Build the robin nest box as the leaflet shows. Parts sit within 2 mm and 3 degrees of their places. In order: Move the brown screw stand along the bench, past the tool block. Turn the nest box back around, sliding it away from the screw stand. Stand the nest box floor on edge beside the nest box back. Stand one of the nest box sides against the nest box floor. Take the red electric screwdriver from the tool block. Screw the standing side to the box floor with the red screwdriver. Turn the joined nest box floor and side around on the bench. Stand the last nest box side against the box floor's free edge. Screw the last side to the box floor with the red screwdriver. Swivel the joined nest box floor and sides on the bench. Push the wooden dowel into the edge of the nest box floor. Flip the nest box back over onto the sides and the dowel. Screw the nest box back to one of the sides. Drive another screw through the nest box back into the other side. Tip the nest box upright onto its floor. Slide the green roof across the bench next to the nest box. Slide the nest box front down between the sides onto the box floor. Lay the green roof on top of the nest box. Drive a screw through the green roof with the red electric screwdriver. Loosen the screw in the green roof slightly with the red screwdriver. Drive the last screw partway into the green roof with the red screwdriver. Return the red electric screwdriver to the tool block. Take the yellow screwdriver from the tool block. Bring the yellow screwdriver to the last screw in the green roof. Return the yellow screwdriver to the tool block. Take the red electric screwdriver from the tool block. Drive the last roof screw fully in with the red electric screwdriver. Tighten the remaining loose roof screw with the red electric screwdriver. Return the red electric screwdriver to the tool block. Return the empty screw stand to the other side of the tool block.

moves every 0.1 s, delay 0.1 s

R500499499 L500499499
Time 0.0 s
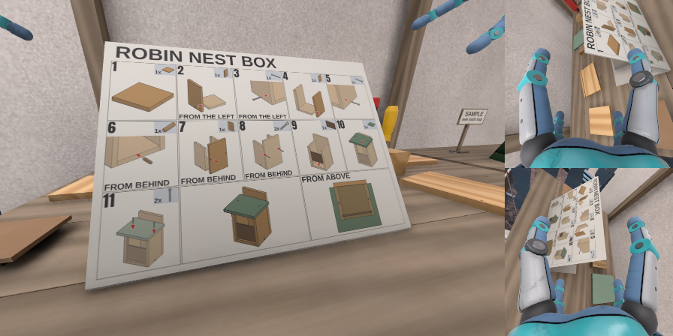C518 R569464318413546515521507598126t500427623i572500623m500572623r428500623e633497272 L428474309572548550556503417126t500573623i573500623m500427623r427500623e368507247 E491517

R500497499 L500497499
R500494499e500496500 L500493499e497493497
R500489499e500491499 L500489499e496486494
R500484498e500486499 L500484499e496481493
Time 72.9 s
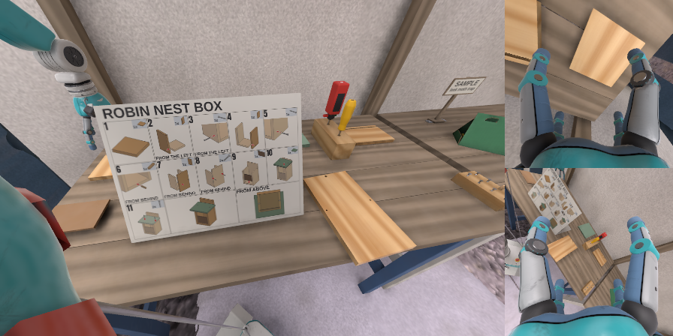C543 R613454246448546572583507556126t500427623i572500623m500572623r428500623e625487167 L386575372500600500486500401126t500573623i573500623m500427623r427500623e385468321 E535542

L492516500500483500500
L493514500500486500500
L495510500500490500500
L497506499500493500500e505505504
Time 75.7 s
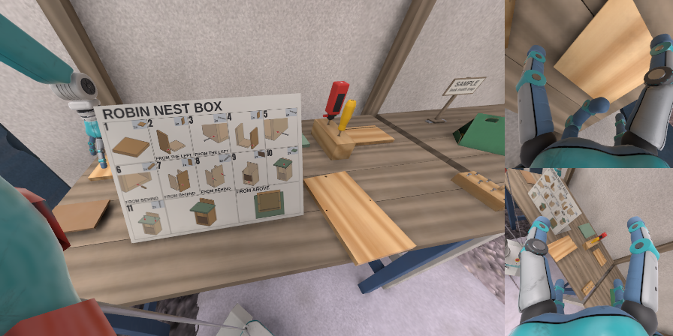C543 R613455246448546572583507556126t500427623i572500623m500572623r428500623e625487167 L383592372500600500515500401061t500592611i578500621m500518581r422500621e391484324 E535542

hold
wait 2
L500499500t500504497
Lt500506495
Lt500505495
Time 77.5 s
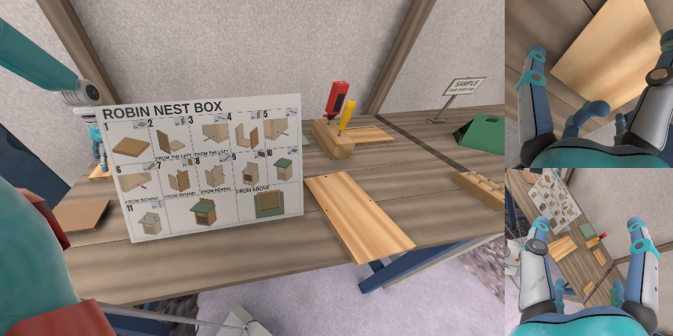C543 R613455246448546572583507556126t500427623i572500623m500572623r428500623e625487167 L383596372500600500514500401067t500598605i578500621m500517579r422500621e392488324 E535542

L500502499
hold
hold
hold
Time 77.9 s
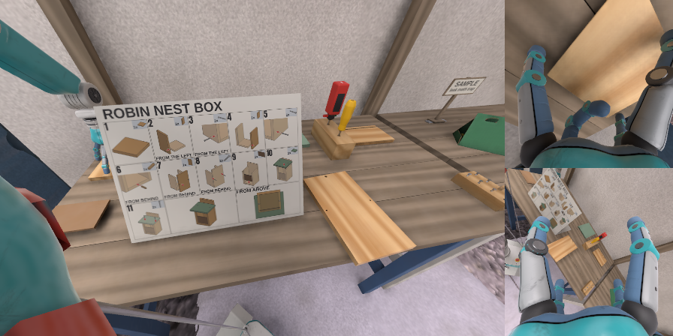C543 R613455246448546572583507556126t500427623i572500623m500572623r428500623e625487167 L383597372500600500514500401067t500598605i578500621m500517579r422500621e392489324 E535542

L499500500
L499501500
L500502500
L501502499
L500502499
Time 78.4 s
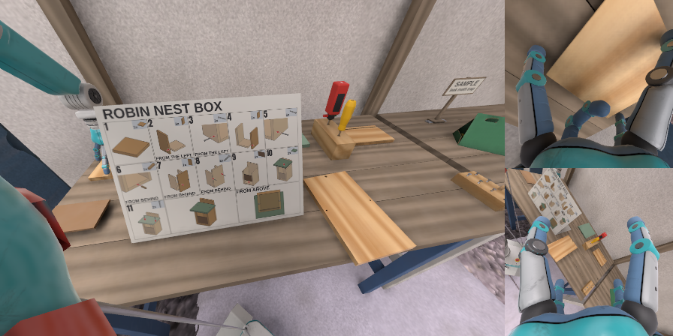C543 R613455246448546572583507556126t500427623i572500623m500572623r428500623e625487167 L383597372500600500514500401067t500598605i578500621m500517579r422500621e393490324 E535542

L499501500
L499501500
L500502499
L500503499r500500499
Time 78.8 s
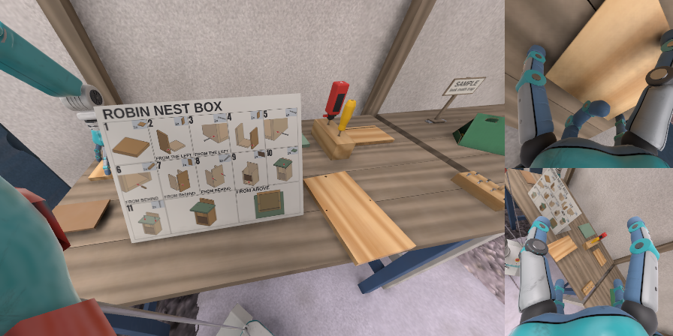C543 R613455246448546572583507556126t500427623i572500623m500572623r428500623e625487167 L383598372500600500514500401067t500598605i578500621m500517579r422500621e393492324 E535542

L500499499
Li499500499
hold
hold
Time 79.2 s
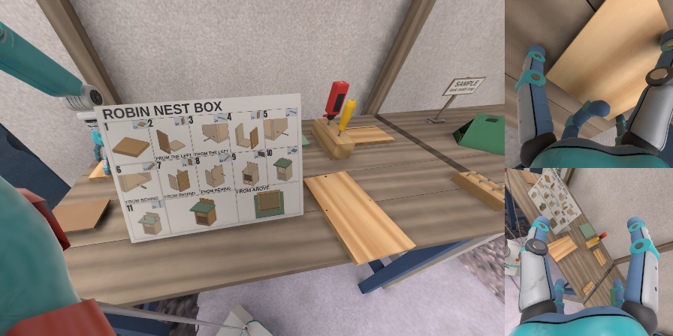C543 R613455246448546572583507556126t500427623i572500623m500572623r428500623e625487167 L383598372500600500514500401067t500598605i578500621m500517579r422500620e393492324 E535542

Li501500500r500500501
L499499500
L499498500
L500497499
Lr501500501
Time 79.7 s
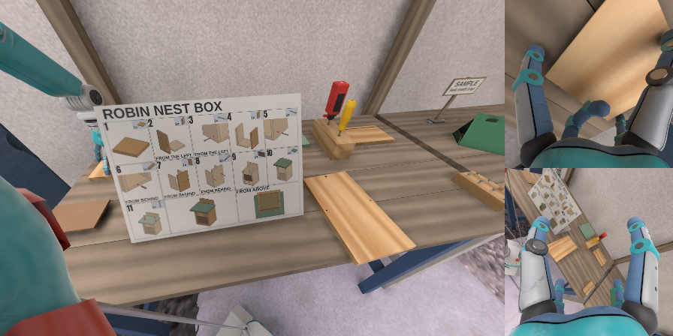C543 R613455246448546572583507556126t500427623i572500623m500572623r428500623e625487167 L383598372500600500514500401067t500598605i579500620m500517579r422500621e393491324 E535542

Lr501500500
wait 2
Li490500503r507500502
Li486500505r513500504
Li486500504r513500503
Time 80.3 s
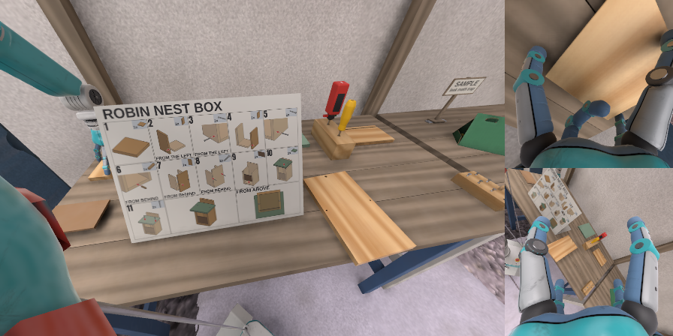C543 R613455246448546572583507556126t500427623i572500623m500572623r428500623e625487167 L383598372500600500514500401067t500598605i574500622m500517579r426500622e393491324 E535542

Li487500502r514500503
Li487500501r515500502
L500500500i486500501r517500502
Li483500501r519500502
Li480500502r522500502
